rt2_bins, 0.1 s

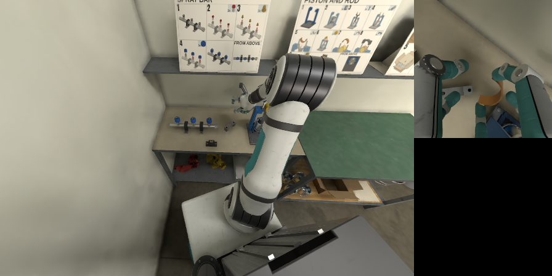R 616 -281 182, 63 4 -78, -44 -80 -40, 70, tips 0 -46 147, 31 -7 147, 27 37 146, -25 27 149, -44 -14 147. Base. Camera 12 160 771, 57 -20 -80, -33 -94 0

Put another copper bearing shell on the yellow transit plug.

0 117 132 133 116 123 147 167 128 128 128 128 128 128 128 128 128 128 128 128 128 128 128 128 128 128
